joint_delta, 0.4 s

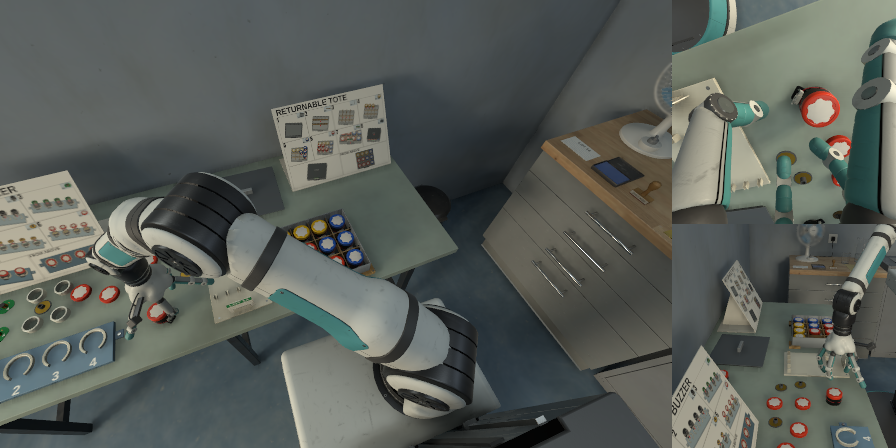R joints -51 54 80 0 46 29, 454 492 889, 0 0 -100, 93 37 0, 62, tips 0 -39 147, 110 -36 132, 23 31 147, -23 31 147, -113 -37 129. Torso joints 752. Base. Camera 10 166 1687, 55 -19 -82, -33 -95 0

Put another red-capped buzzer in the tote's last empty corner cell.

R474578372500549549501t500500500i503499496m500500500r501500500l500500500 B500500500
